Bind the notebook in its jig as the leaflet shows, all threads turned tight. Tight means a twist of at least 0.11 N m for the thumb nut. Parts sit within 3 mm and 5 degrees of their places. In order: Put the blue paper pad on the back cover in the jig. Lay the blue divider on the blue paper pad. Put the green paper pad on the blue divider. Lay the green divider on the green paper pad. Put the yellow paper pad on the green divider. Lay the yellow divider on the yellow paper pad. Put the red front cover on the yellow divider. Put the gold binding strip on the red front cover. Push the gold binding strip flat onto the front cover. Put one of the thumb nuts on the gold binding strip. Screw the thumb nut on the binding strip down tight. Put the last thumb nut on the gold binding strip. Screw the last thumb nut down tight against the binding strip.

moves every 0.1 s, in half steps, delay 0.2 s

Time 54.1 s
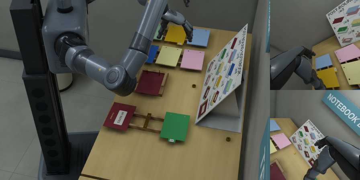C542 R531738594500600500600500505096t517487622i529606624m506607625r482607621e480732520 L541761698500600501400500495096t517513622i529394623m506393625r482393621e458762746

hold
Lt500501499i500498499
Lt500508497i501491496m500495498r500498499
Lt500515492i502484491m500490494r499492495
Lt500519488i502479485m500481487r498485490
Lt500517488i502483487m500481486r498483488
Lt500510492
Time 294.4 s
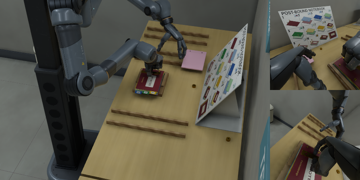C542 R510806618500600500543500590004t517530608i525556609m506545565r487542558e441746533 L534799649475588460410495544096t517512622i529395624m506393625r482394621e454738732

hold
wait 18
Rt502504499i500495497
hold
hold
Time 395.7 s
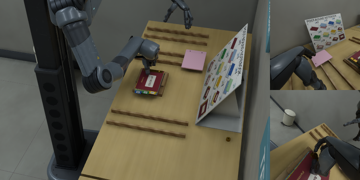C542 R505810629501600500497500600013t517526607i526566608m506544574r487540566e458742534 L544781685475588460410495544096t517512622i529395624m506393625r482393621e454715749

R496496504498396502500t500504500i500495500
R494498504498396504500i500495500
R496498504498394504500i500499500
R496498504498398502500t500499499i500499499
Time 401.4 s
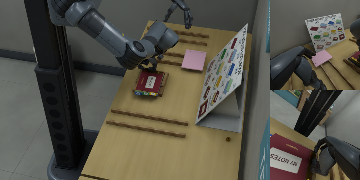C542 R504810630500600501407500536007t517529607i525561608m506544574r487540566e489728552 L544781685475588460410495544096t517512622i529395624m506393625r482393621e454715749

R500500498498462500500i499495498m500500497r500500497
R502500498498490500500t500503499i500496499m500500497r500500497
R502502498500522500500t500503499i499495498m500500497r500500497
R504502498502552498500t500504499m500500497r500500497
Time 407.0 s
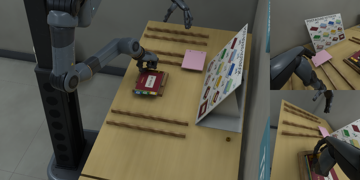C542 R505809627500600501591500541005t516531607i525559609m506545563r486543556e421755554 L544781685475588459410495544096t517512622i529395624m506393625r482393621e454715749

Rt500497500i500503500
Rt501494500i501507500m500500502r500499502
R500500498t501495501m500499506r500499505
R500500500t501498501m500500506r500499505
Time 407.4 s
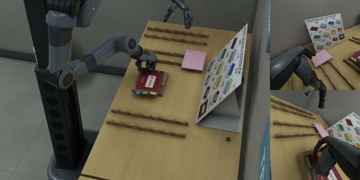C542 R505810627500600501594500535011t516527607i525563609m506545564r486543557e419756557 L544781685475588460410495544096t517512622i529395624m506393625r482393621e454715749

R500500500t501501501m500500506r500499505
Rm500500506r500499505
R500500498500502500500r500499504
Rr500499503
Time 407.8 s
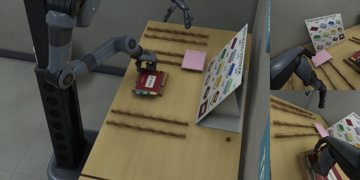C542 R505810627500600501594500535014t517525608i526567609m506544572r487541563e419756557 L544781685475588459410495544096t517512622i529395624m506393625r482393621e454715749

Rm500500501
hold
Rr500500501
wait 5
R500500502498472500500
R500500502498444500500
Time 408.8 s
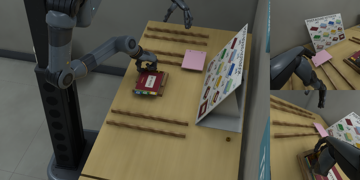C542 R505810627500600501594500534013t517526608i526567609m506544574r487540567e419756557 L544781685475588459410495544096t517512622i529395624m506393625r482393621e454715749

R502502500500420500500
R502502500500404500500
R502500500500398502500
R502498502500398502500
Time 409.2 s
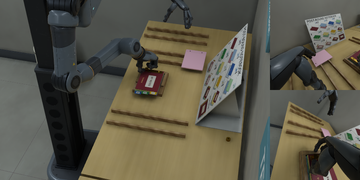C542 R505810628501600499568500573013t517526608i526567609m506544574r487540567e438750539 L544781685476588459410495544096t517512622i529395624m506393625r482393621e454715749

R502498502500398502500
R500500502498396502500t500502500i500498500
R500498500498396502500t500505500i500495500e621434536
R498496502500396504500
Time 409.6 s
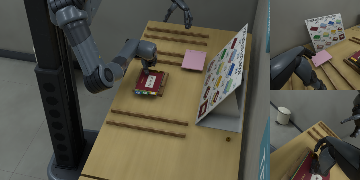C542 R505810629501600500497500600013t517526608i526567609m506544574r487540567e472732532 L544781685475588460410495544096t517512622i529395624m506393625r482393621e454715749

R494496504500396504500i500501500
R494496504498396502500t500497500i500499500
R494498504498396502500t500499499i500497499r500500499
R494498502498400502500t500502498i499494498m500500497r500500497
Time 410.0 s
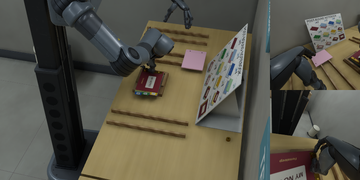C542 R504810630501600500434500575008t517529608i526564609m506544574r487540567e486726543 L544781685475588460410495544096t517512622i529395624m506393625r482393621e454715749

R496498502498414502500t501507497i500492496
R498498500496434500500t500501501i500499501m500500501r500500501
R500498498498462500500t500502502i500502502
R500500498t500498501i500501501
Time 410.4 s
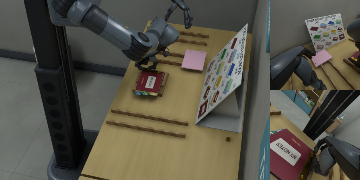C542 R503810631500600501401500511004t518531606i525560607m506544572r487540564e494724560 L544781685475588460410495544096t517512622i529395624m506393625r482393621e454715749

R502502498500522500500t500502499i500496499m500500499r500500499e500498486
R502502500500554498500t500506497i499492497m500500497r500500497
R502500500500578498500t500502500i500501500m500500501r500500501
R504500498502594500500i500499500m500500501r500500501
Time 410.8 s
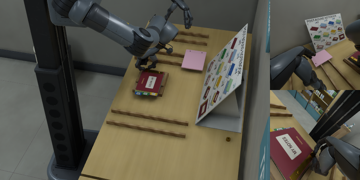C542 R503810631500600500400500501004t518532607i525559608m506544574r487540566e496723563 L544781685475588459410495544096t517512622i529395624m506393625r482393621e454715749

R504502496502602500500t502504499i500498499m500500499r500500499
R502502494502604500500t501507497i499494497m500500497r500500497
R502502494502604500500t501506498m500500497
R500502494502604498500i500497499m500500497r500500497
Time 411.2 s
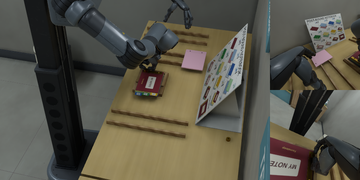C542 R504810631500600499423501563000t517534607i525557608m506544574r487540566e488726547 L544781685475588459410495544096t517512622i529395624m506393625r482393621e454715749

R496500496502604498500t502502500i500499500m500500497r500500497
R492500498504602500500i500500501m500500497
R490502500504602498500t502500501i500502502m500500497r500501497e350586499
R488502500502602498500t502496502i500505502m500500506r500500506
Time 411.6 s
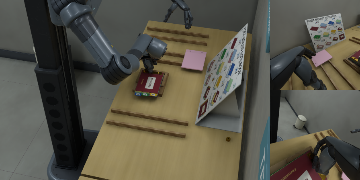C542 R506809629500600499500501600000t516538606i525554606m506544569r487540561e466735531 L544781685475588459410495544096t517512622i529395624m506393625r482393621e454715749

R488502500502604498500m500500506r500500506
R488504500500602498500t503494503i500504501m500500506
R488506500498588500500t505487503i501507500r500500502
R488508504498568500500t505483503i501508500
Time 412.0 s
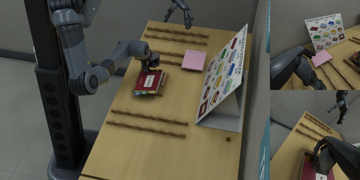C542 R507809628500600501563499577000t515537606i525558608m506544573r487540565e441749538 L544781685475588460410495544096t517512622i529395624m506393625r482393621e454715749

R488510506500540498500t506482503
Rt508485503
R484512511500480500500t509487503 L496498502
R486508512498448500500t511492503
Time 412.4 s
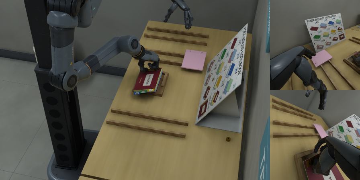C542 R507808626500600501593500536013t512525606i526566609m506544575r487540567e422755554 L544781685475588460410495544096t517512622i529395624m506393625r482393621e454715749

R498500506498424498500t502502500
R502502502498406500500t497508499
R506502498498398502500t495508498 L506502496
R504500498500396502500t497506499
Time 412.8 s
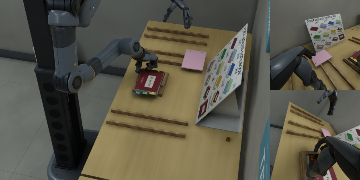C542 R505810629501600500568500573021t522518609i526567609m506544575r487540567e440749538 L543781686476588459410495543096t517512622i529395624m506393625r482393621e454715749

R500498502500396502500 L500500500
R500498502498398502500t499500500i500498500
R500496504498396502500t500505500i500495500e624428542
R498496506498394502500t500509500
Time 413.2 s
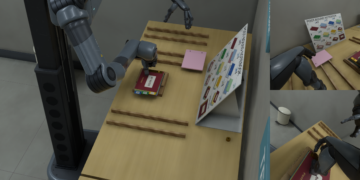C542 R505810629501600500497500600014t518525607i526567609m506544575r487540567e474730532 L544781685475588460410495544096t517512622i529395624m506393625r482393621e454715749

R494496506500396504500t500507500i500500501
R494498502500396504500t500498499i500499499r500500499
R492498502498394502500t501498498i500496497m500500497r500500497
R494498504498398500500t501502498i500494497
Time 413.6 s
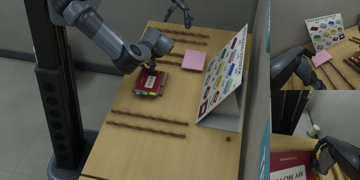C542 R505810630501600500434501575006t517531608i525564609m506544575r487540567e488724543 L544781685475588460410495544096t517512622i529395624m506393625r482393621e454715749

R498498504498414500500t501505498i500493497m500500497r500500497
R498498500496434500500t500505499m500500497r500500497e522486559
R500498498498462500500t500504499i500495499m500500497r500500497
Rt500504499m500500497r500500497
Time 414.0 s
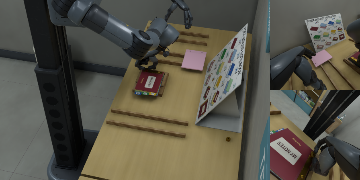C542 R503810631500600501400500505003t518532606i525558606m506544571r487540563e497721564 L544781685475588459410495544096t517512622i529395624m506393625r482393621e454715749

R502500498500522500500t500504499i499494498m500500497r500500497
R504502498500554500500t501505499i500493498m500500497
R504502498500580500500m500500497r500501498
R504502496500596500500t502506499i499493498m500500497r500501498e469510417
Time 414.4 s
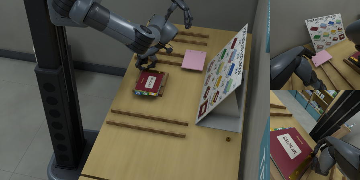C542 R503810631500600500400500506001t517533606i525557607m506544567r487540559e496722561 L544781685475588459410495544096t517512622i529395624m506393625r482393621e454715749

R504504492502604498500t503505499i500495498m500501498
R504504492502606498500t502504500i500496499m500501498r500501499
R504502494502606500500t501501500
R502502494504604500500t500500501i500503501m500500501r500501500
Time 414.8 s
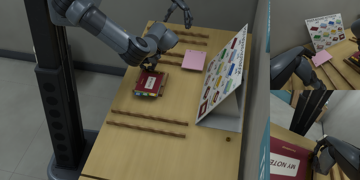C542 R504810631501600499422501563000t517537606i525553607m506544564r487541558e491723547 L544781685475588459410495544096t517512622i529395624m506393625r482393621e454715749

R498502496504602500500t500496502i501506502m500499508r500499506
R494502498504602500500t500495503e379568462
R490502496502582500500t501494503m500500506r500499505
R488502496502542498500m500500505r500499505
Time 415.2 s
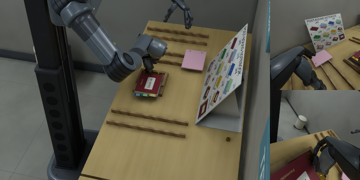C542 R506809630500600499498501600000t516537606i525556608m506544568r487541560e469732531 L544781685475588459410495544096t517512622i529395624m506393625r482393621e454715749

Rt504495503
hold
R500500500500500500500t505495503
Rt506495503
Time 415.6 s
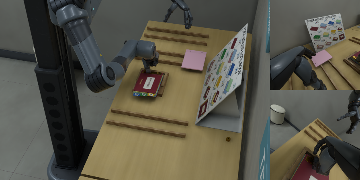C542 R507809629501600500526500597000t514536607i525558609m506544574r487540566e461737530 L544781685475588459410495544096t517512622i529395624m506393625r482393621e454715749

hold
hold
Rt504496501
hold
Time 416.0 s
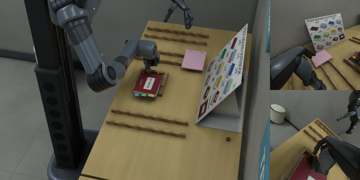C542 R508809629501600500525500597000t517534608i525558609m506544575r487540566e462737531 L544781685475588459410495544096t517512622i529395624m506393625r482393621e454715749

Rt504497501
hold
hold
hold
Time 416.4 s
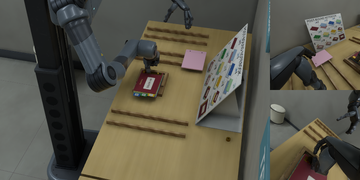C542 R508809629501600500525500597001t518534608i525558609m506544575r487540566e462737531 L544781685475588459410495544096t517512622i529395624m506393625r482393621e454715749

hold
hold
hold
Rt503498501
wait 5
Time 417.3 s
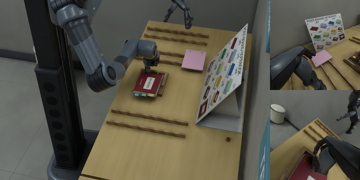C542 R508809629501600500525500597000t518534608i525558609m506544575r487540566e462737531 L544781685475588459410495544096t517512622i529395624m506393625r482393621e454715749

hold
Rt502498501
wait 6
Rt503499501
hold
hold
hold
hold
hold
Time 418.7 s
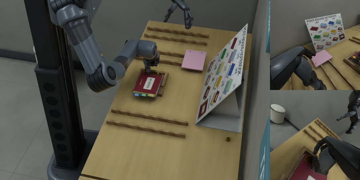C542 R508809629501600499525500597000t517534608i525558609m506544575r487540566e462737530 L544781685475588459410495544096t517512622i529395624m506393625r482393621e454715749

hold
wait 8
Rt503498500
hold
hold
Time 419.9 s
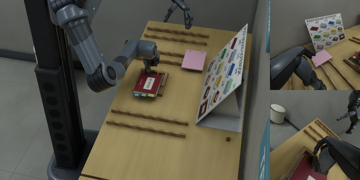C542 R508809629501600499525500597000t517534608i525558609m506544575r487540566e462737530 L544781685475588459410495544096t517512622i529395624m506393625r482393621e454715749

hold
hold
Rt502498501
hold
Rt503498502
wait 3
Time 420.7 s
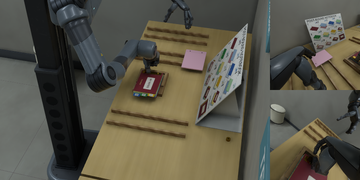C542 R508809629501600499525500597000t517534607i525558609m506544575r487540566e462737530 L544781685475588459410495544096t517512622i529395624m506393625r482393621e454715749

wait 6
Rt503499501
hold
hold
hold
hold
hold
Rt503499500
hold
hold
hold
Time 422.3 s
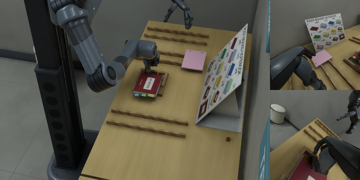C542 R508809629501600499525500597000t517534608i525558609m506544575r487540566e462737530 L544781685475588459410495544096t517512622i529395624m506393625r482393621e454715749

hold
hold
hold
hold
hold
hold
hold
Rt503498501
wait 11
Rt504499501
hold
hold
hold
hold
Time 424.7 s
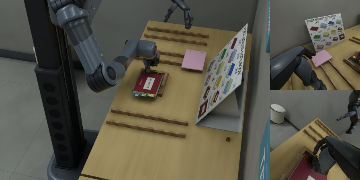C542 R508809629501600499525500597000t518534608i525558609m506544575r487540566e462737530 L544781685475588459410495544096t517512622i529395624m506393625r482393621e454715749

hold
Rt503499501
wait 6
Rt502499501
hold
hold
hold
hold
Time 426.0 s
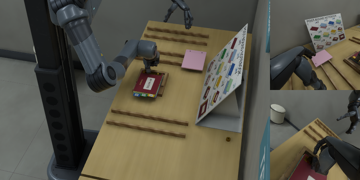C542 R508809629501600499525500597000t517534608i525558609m506544575r487540566e462737530 L544781685475588459410495544096t517512622i529395624m506393625r482393621e454715749

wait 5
Rt503500500
hold
Rt504500500
hold
hold
